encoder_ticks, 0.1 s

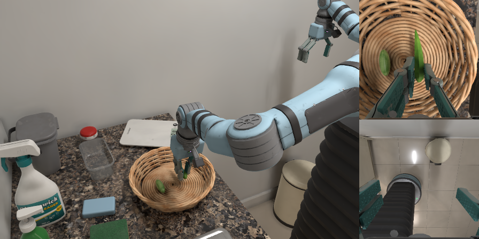R joints 70 0 45 0 -115 0, 553 -212 216, 0 0 -100, 0 -100 0, 120. L joints -17 74 94 72 -62 3, 318 504 61, 20 0 -98, -2 -100 0, 15. Torso joints 488. Camera -286 791 686, 76 -35 -55, -42 -91 0
2842,2048,2563,2047,739,2048,120,1855,2889,3116,2868,1338,2081,15,488

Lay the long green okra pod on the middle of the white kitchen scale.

2843,2048,2559,2047,741,2048,120,2007,2841,3100,2835,1194,2072,10,488
